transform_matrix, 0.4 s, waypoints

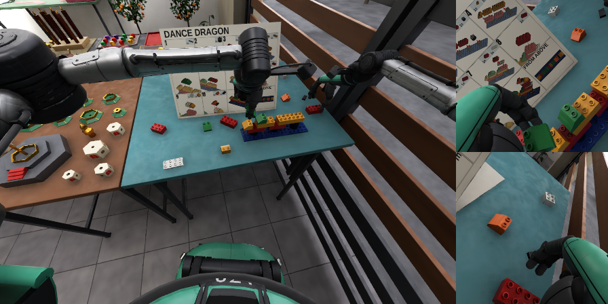R 703 -327 832, 0 0 -100, 97 24 0, 59, tips 15 10 124, 24 84 125, 6 83 125, -10 40 66, -21 40 59. L 544 -43 909, -1 0 -100, -100 4 1, 26, tips 14 -24 124, 24 -65 126, 6 -65 125, -11 -43 56, -22 -42 51. Base. Head 3 44. Camera 163 4 1223, 57 4 -82, 5 -100 -1
right matrix: -0.241 0.971 -0.004 0.703 0.971 0.241 -0.001 -0.327 0.000 -0.004 -1.000 0.832; gripper: 0.059; thumb: 0.015 0.010 0.124; index: 0.024 0.084 0.125; middle: 0.006 0.083 0.125; ring: -0.010 0.040 0.066; little: -0.021 0.040 0.059
left matrix: -0.040 -0.999 -0.006 0.544 -0.999 0.040 0.003 -0.043 -0.003 0.006 -1.000 0.909; gripper: 0.026; thumb: 0.014 -0.024 0.124; index: 0.024 -0.065 0.126; middle: 0.006 -0.065 0.125; ring: -0.011 -0.043 0.056; little: -0.022 -0.042 0.051
base: 0.000 0.000 0.000
head: 0.052 0.768

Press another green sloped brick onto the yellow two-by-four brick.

right matrix: -0.241 0.971 -0.004 0.703 0.971 0.241 0.000 -0.327 0.001 -0.004 -1.000 0.832; gripper: 0.060; thumb: 0.015 0.009 0.124; middle: 0.006 0.084 0.125
left matrix: 0.203 -0.979 0.000 0.572 -0.979 -0.203 0.003 -0.110 -0.003 -0.001 -1.000 0.895; gripper: 0.011; thumb: 0.018 -0.053 0.115; index: 0.022 -0.050 0.121; middle: 0.005 -0.052 0.120
